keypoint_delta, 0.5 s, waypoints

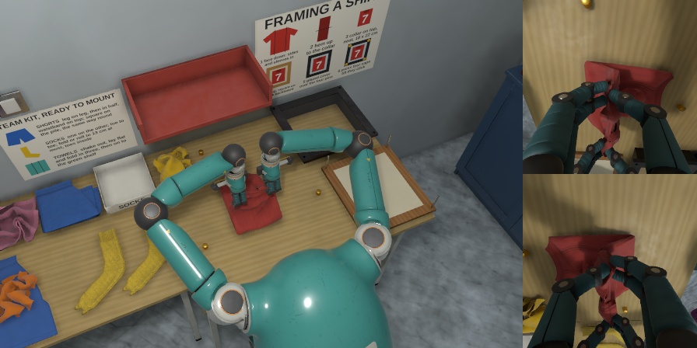R 42 1350 925, 1 100 -1, 43 -1 -90, 0, tips 0 -7 142, 12 8 145, -12 8 145. L -72 1350 877, -1 100 -1, -41 1 91, 0, tips 0 6 143, 12 -10 145, -12 -10 145. Base. Camera 1491, 1 81 59, 100 -1 0

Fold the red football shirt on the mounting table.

R501498496500500502500501502t500517491i500485493m500485493 L502498496499500502499501502t500483490i500516493m500515493 B498501500
